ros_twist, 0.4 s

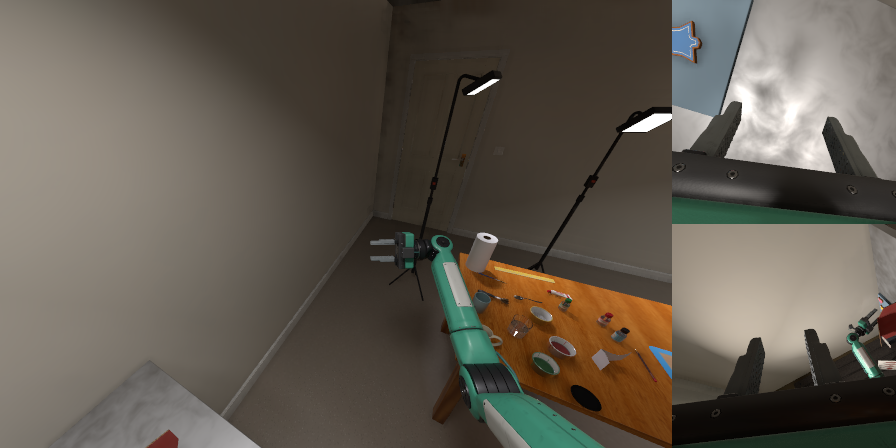R 694 -191 1303, 7 100 -1, -43 3 -90, 40. L 188 711 996, 15 25 -96, 92 -39 5, 80. Base. Camera 143 -8 1752, 85 -9 -52, -11 -99 0

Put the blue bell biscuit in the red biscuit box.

right_twist: {linear: {x: 0.000, y: 0.001, z: 0.000}, angular: {x: 0.00, y: 0.00, z: 0.00}}
right_gripper: {position: 0.040}
left_twist: {linear: {x: -0.145, y: 0.157, z: -0.093}, angular: {x: -0.03, y: 0.06, z: 0.65}}
left_gripper: {position: 0.088}
cmd_vel: {linear: {x: 0.000, y: 0.000}, angular: {z: 0.000}}
